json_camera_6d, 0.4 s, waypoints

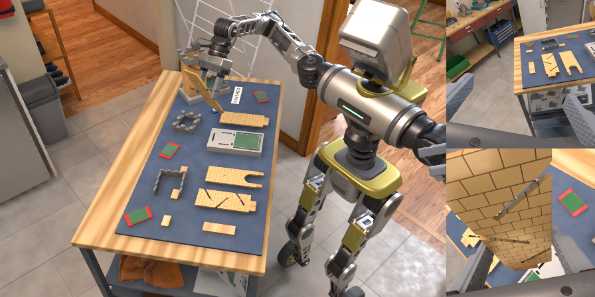R -55 -185 1230, -30 93 22, -65 -37 66, 69. L 459 28 832, -92 20 35, 28 -31 91, 110. Base. Camera 1001, 0 -72 -69
{"right": {"position": [-0.055, -0.185, 1.230], "rotation": [-0.694, -0.053, -0.718, -0.654, -0.368, 0.661], "gripper": 0.069}, "left": {"position": [0.459, 0.028, 0.832], "rotation": [-0.291, -0.929, -0.228, 0.279, -0.311, 0.909], "gripper": 0.110}, "base": [0.000, 0.000, 0.000]}

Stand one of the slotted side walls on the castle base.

{"right": {"position": [-0.022, -0.181, 1.303], "rotation": [-0.465, -0.067, -0.883, -0.837, -0.292, 0.463], "gripper": 0.059}, "left": {"position": [0.459, 0.028, 0.832], "rotation": [-0.292, -0.929, -0.228, 0.278, -0.311, 0.909], "gripper": 0.110}, "base": [0.000, 0.000, 0.000]}
